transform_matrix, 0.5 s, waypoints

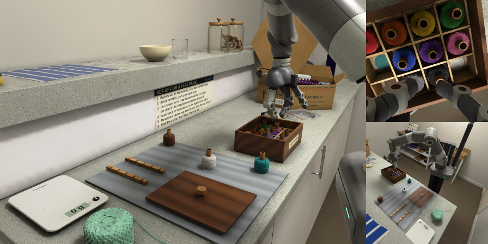R 305 -500 141, -4 -7 -100, -57 -82 8, 22, tips 0 -24 176, 30 118 162, 0 22 178, -30 118 162. Base. Camera 284 567 442, 33 -89 -31, -94 -35 -1
matrix: 0.821 -0.569 -0.043 0.305 -0.571 -0.818 -0.065 -0.500 0.002 0.078 -0.997 0.141; gripper: 0.022; thumb: 0.000 -0.024 0.176; index: 0.030 0.118 0.162; middle: 0.000 0.022 0.178; ring: -0.030 0.118 0.162
base: 0.000 0.000 0.000

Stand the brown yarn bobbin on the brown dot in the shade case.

matrix: 0.567 -0.821 -0.066 0.481 -0.824 -0.565 -0.043 -0.443 -0.002 0.079 -0.997 0.130; gripper: 0.024; thumb: 0.000 -0.025 0.176; index: 0.030 0.124 0.157; ring: -0.030 0.124 0.157
base: 0.000 0.000 -0.001
